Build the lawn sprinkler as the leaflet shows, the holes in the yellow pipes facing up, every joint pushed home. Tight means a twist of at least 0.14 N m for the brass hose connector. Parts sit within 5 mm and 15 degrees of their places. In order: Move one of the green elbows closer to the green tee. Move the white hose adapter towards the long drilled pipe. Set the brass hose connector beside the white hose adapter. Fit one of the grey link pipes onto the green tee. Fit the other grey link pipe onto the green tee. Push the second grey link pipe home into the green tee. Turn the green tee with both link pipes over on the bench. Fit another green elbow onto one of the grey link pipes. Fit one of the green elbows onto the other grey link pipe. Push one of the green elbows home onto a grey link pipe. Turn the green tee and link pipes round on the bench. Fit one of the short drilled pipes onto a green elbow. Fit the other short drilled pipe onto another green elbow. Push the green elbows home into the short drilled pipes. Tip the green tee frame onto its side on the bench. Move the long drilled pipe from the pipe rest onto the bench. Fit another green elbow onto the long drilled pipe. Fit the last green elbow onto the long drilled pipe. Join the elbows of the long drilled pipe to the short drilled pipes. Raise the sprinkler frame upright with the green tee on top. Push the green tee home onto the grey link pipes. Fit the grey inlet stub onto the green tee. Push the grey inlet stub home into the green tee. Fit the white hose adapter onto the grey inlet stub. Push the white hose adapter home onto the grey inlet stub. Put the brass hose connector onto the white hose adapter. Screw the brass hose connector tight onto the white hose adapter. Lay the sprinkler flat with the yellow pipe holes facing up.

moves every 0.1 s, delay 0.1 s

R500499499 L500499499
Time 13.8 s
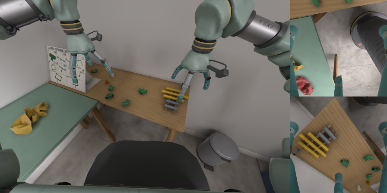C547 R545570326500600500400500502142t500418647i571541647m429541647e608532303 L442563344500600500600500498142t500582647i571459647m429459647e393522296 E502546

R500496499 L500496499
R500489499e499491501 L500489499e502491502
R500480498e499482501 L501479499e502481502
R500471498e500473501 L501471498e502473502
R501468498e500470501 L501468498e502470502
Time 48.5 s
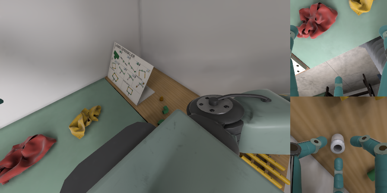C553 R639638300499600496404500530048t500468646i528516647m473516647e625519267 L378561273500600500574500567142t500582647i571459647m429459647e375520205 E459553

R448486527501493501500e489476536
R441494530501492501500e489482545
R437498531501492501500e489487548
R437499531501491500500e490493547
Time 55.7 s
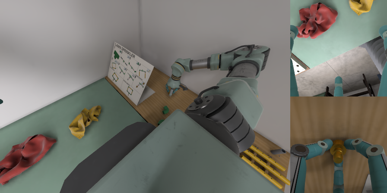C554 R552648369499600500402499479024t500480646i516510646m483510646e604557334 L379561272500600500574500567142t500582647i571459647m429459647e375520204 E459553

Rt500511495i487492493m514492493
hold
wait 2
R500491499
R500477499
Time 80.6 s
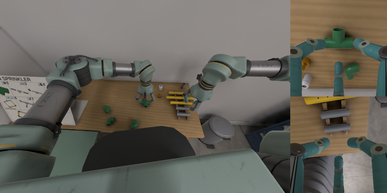C554 R565614320500600504579502438037t500473647i523513647m477513647e629542293 L502635343500600500411500454052t500537647i529483647m471484647e439558316 E493553

R498505498501474499500 Lt500495499i496503499m504502499
R498505499501475499500 Lt500486497i488507495m512507495
R497504499502475499500 Lt500503503i510494504m489494504
R497504499502475498500 Lt500504502i510494503
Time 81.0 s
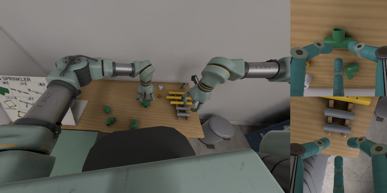C554 R564616320500600505594502466037t500473647i523513647m477513647e629542294 L502635343500600500411500454027t500525645i517490643m483490643e439558316 E493553

R497504498501474498500
R498505498501474498500e496496504
R498505499501474498500 Lt500501500
R498505499501475498500
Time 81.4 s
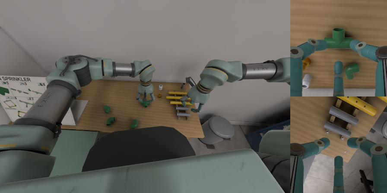C554 R564618320500600507600500493037t500473647i523513647m477513647e628541295 L502635343500600500411500454047t500532647i527484646m472484647e439558316 E493553

R498504499501475498500
R498504499501475498500
R498504499501474498500
R497505499501474498500
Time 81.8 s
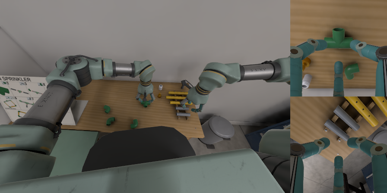C554 R564619320501600508599498517037t500473647i523513647m477513647e628541295 L502635343500600500411500454048t500532647i528484646m472484647e439558316 E493553

R498505499501474498500
R498505499501475498500
R498504499501475498500
R498504499501475498500
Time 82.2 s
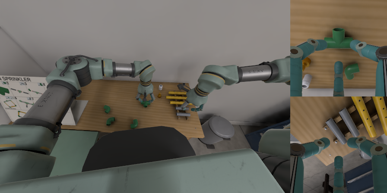C554 R563622320500600509588496546037t500473647i523513647m477513647e627541296 L502635343500600500411500454048t500532647i528484646m472484647e439558316 E493553

R497504499501475497500
R497505499502475497500
R498505499502474497500e499504503
R498505499501474497500
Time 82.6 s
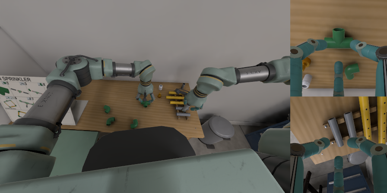C554 R563623320501599511572492569037t500473647i523513647m477513647e626541297 L502635343500600500411500454048t500532647i528484646m472484647e439558316 E493553

R498504498501474497500
R498504499501475497500
R497505498501475497500e499504503
R497505499501475497500e499506503
